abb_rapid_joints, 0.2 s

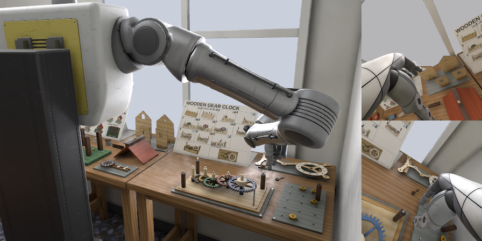R joints -8 68 -27 109 19 -45 68, 488 -522 121, 1 3 -100, 95 -30 0, 17, tips 15 28 134, 16 74 135, 7 47 80, -11 44 71. L joints 80 66 -88 123 47 -65 87, 649 202 370, 0 0 -100, -100 0 0, 104, tips 9 10 133, 25 -112 135, 6 -113 135, -11 -113 131. Torso joints 910. Base. Camera -565 -525 607, 90 32 -29, 33 -94 -2
T_ROB_R: MoveAbsJ [-7.6,67.9,-27.3,109.5,18.8,-45.0,67.6], vmax, fine, tool0;
T_ROB_R: g_MoveTo 16.7;
T_ROB_R: Set_thumb [14.8,27.5,134.1];
T_ROB_R: Set_index [16.4,74.1,135.4];
T_ROB_R: Set_middle [6.6,46.8,79.7];
T_ROB_R: Set_ring [-10.7,43.6,71.4];
T_ROB_L: MoveAbsJ [79.5,66.3,-88.2,122.6,46.7,-65.5,87.4], vmax, fine, tool0;
T_ROB_L: g_MoveTo 103.7;
T_ROB_L: Set_thumb [8.8,9.9,133.1];
T_ROB_L: Set_index [24.9,-112.5,134.8];
T_ROB_L: Set_middle [6.5,-112.5,135.3];
T_ROB_L: Set_ring [-11.4,-113.2,131.3];
Set_torso [910.3];
Set_base [0.0,0.0,0.0];

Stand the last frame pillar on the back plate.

T_ROB_R: MoveAbsJ [-7.7,64.8,-21.9,105.3,17.9,-56.2,77.6], vmax, fine, tool0;
T_ROB_R: g_MoveTo 16.6;
T_ROB_R: Set_thumb [14.8,27.8,134.1];
T_ROB_R: Set_index [15.9,73.1,135.3];
T_ROB_R: Set_middle [6.6,47.0,80.0];
T_ROB_R: Set_ring [-10.7,43.5,71.0];
T_ROB_L: MoveAbsJ [79.5,66.2,-88.2,122.6,46.8,-65.5,87.4], vmax, fine, tool0;
Set_base [0.0,0.2,0.0];
